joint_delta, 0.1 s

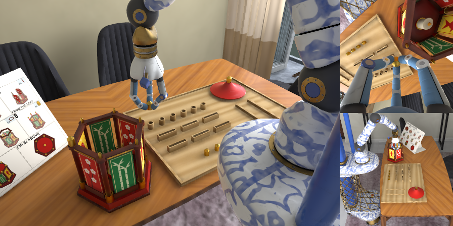R joints 2 28 40 114 -25 47 22, 414 211 964, 0 0 -100, 87 50 0, 12, tips 0 -14 146, 12 7 146, -12 7 145. Torso joints 562. Base. Camera -162 483 1366, 71 -42 -57, -52 -86 -1

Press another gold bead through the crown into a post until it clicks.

R436549488400489552528488t500509496i489494494m511494494 B500500500
